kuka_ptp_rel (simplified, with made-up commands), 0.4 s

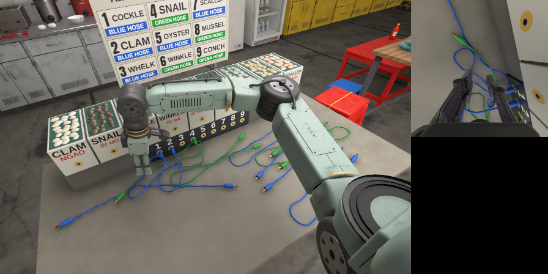R joints 23 99 -85 95 97 -87 1, 729 252 86, 9 12 -99, 95 -32 5, 29. Torso joints 614. Base. Camera 213 266 608, 68 -31 -67, -47 -88 -6

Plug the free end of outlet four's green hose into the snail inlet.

PTP_REL {A1 -8.99, A2 -2.02, A3 0.72, A4 -7.94, A5 0.04, A6 -1.83, A7 -36.35}
SET_torso({t1 1.0})
